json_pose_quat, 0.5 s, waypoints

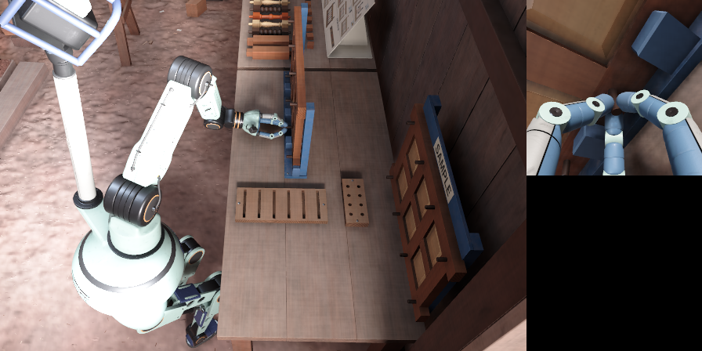R 572 70 43, 75 -65 -17, -13 11 -99, 4, tips 0 -9 146, 10 5 146, -8 4 146. Base. Camera -199 -757 1289, 37 46 -81, 77 -63 0
{"arm": {"position": [0.572, 0.070, 0.043], "rotation": [0.268, -0.317, 0.694, -0.588], "gripper": 0.004, "thumb": [0.000, -0.009, 0.146], "index": [0.010, 0.005, 0.146], "middle": [-0.008, 0.004, 0.146]}, "base": [0.000, 0.000, 0.000]}

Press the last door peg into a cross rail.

{"arm": {"position": [0.579, 0.064, 0.043], "gripper": 0.011, "thumb": [0.001, 0.007, 0.136], "index": [-0.014, -0.008, 0.128], "middle": [0.016, -0.004, 0.130]}}
